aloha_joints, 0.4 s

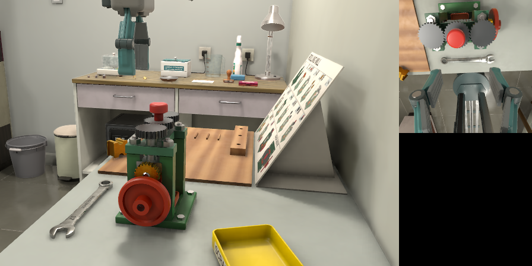R joints -3 102 123 125 0 -103 3, 741 33 267, 0 0 -100, -1 -100 0, 65. Torso joints 653. Base. Camera 931 -569 336, -13 95 -28, 99 14 3
[-0.048, 1.787, 0.123, 0.125, -0.002, -1.790, 0.057, 0.67, 0.653, 0.000, 0.000, 0.000]

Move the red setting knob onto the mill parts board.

[-0.054, 1.787, 0.130, 0.132, -0.001, -1.787, 0.064, 0.67, 0.653, 0.000, 0.000, 0.000]
